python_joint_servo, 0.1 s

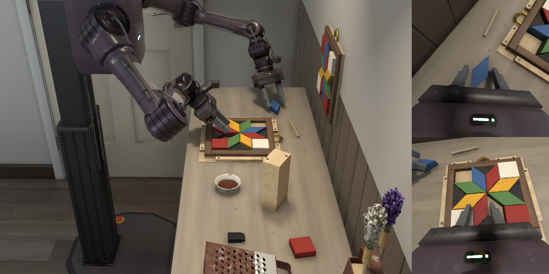R joints 48 36 -104 119 26 -82 -105, 410 -35 44, 67 1 -74, 2 -100 0, 42. L joints 43 42 -52 76 -56 -6 -139, 592 162 28, 30 -52 -80, -86 -50 0, 54. Torso joints 810. Base. Camera 433 -1502 939, -5 84 -54, 100 5 -2
right.servo_j([0.833, 0.624, -1.823, 2.084, 0.455, -1.432, -1.829])
right.gripper.move(0.042)
left.servo_j([0.758, 0.738, -0.899, 1.334, -0.980, -0.108, -2.418])
left.gripper.move(0.054)
torso.move(0.810)
base.move(0.000, 0.000, 0.000)

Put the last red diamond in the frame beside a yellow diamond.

right.servo_j([0.827, 0.623, -1.818, 2.081, 0.452, -1.433, -1.833])
right.gripper.move(0.052)
left.gripper.move(0.018)
